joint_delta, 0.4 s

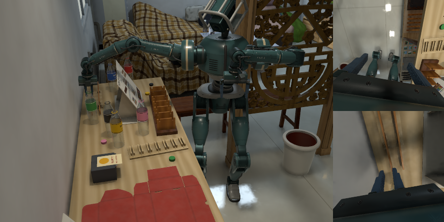R joints -16 110 -66 42 -11 63 86, 123 -827 139, -5 -9 -99, -29 95 -7, 22. L joints 105 20 -86 97 105 -97 79, 413 26 274, 0 0 -100, 0 -100 0, 110. Torso joints 366. Base. Camera 1843 -164 971, -87 -9 -48, -8 100 -4

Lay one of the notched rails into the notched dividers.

R456437568481463457514500 B500500500
